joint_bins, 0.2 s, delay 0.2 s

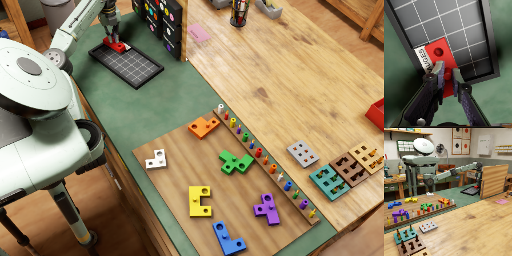R joints -87 104 78 58 -96 -108 120, 569 528 974, 0 0 -100, -100 7 0, 12. Torso joints 593. Base. Camera 130 -726 2079, 35 48 -81, 84 -54 4

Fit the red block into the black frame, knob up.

127 127 127 131 130 129 135 16 128 128 128 128
